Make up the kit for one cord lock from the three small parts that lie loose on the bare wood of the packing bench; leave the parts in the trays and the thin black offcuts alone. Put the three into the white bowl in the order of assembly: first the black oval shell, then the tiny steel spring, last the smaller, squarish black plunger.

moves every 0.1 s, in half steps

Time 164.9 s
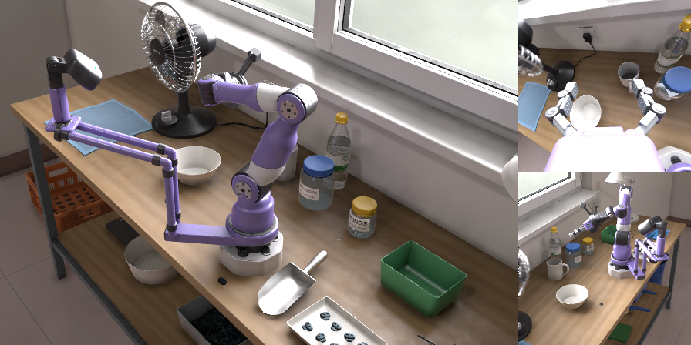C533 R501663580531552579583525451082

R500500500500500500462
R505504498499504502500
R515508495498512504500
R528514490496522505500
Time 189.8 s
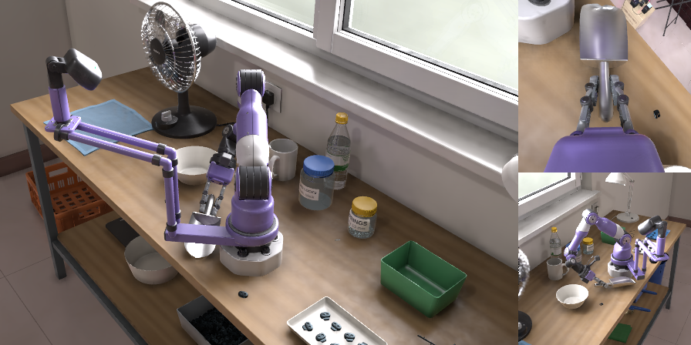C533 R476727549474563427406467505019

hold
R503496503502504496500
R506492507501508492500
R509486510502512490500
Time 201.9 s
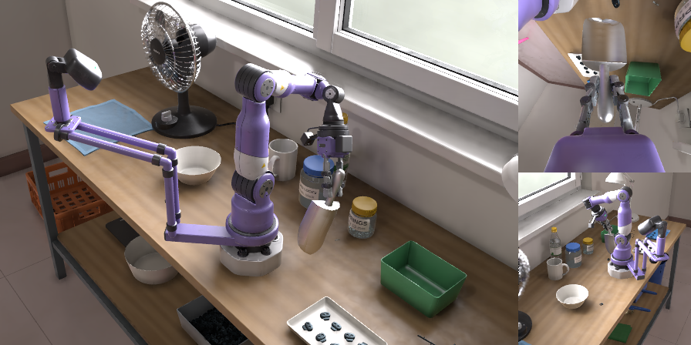C533 R547687514502587450579530554019

R502512486500474526500
R502512486499474528500
R502514486502476527500
R501516487502476527500
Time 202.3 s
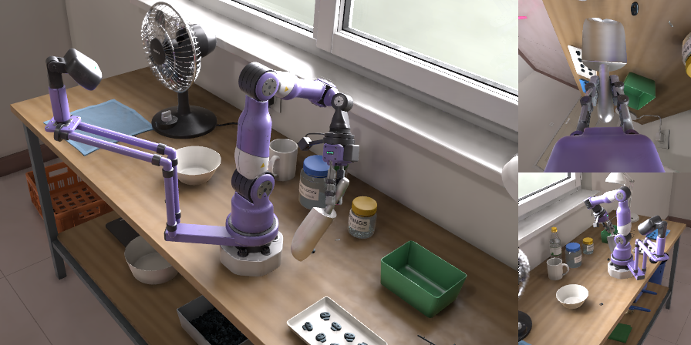C533 R548690510494586450559544568019

R499516487502474527500
R499516487500474526500
R499518487500476526500
R497520486501476529500
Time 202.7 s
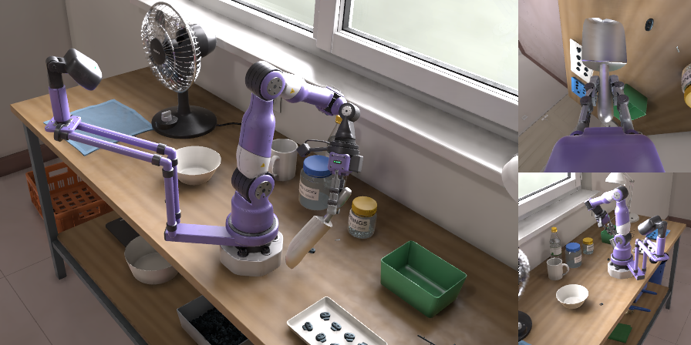C533 R548694507486584448535553577019

R497520486503476529500
R497520486504476528500
R497522486504476526500
R496522488504476528500
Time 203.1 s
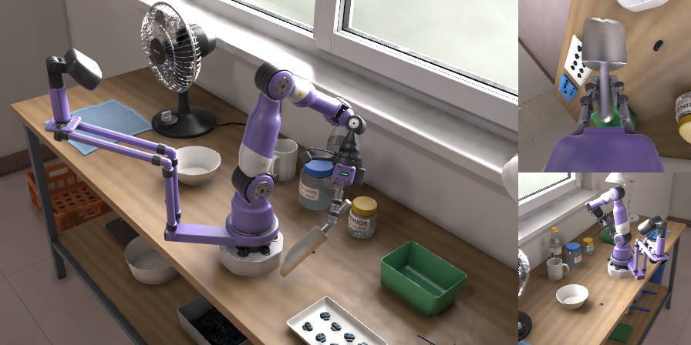C533 R547699504477582447508556583019

R496522490504476528500
R493522491506478528500
R493522491507478529500
R492524492507478529500
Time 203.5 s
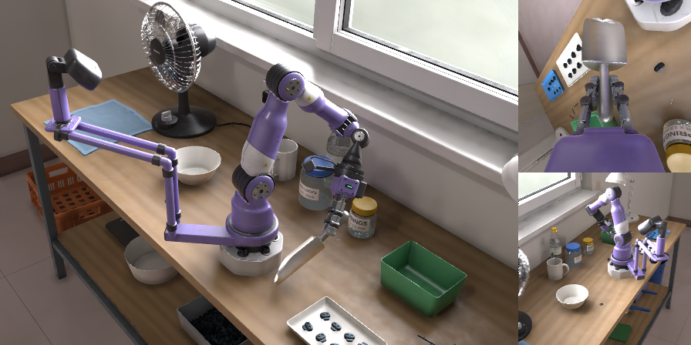C533 R546704502469578446481551584019

R490522494507478529500
R489522495507480529500
R490522498507480529500
R490520498509480530500
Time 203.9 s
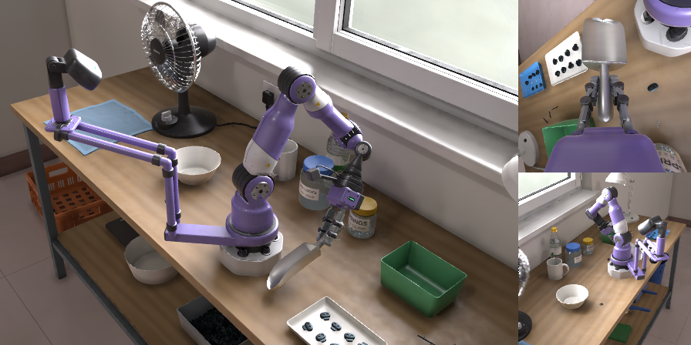C533 R544710501461573444457539581019

R488520497509482530500
R488522497509482530500
R488522497509480530500
R488522497512480529500
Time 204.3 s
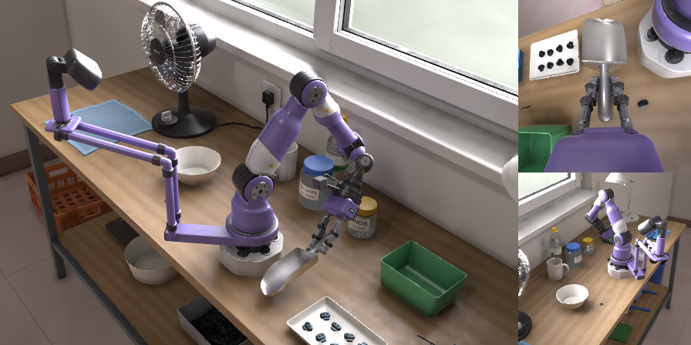C533 R541715500453567443438521576019

R488522497512482529500
R488524497509482530500
R489528495511482531500
R490532494512484529500
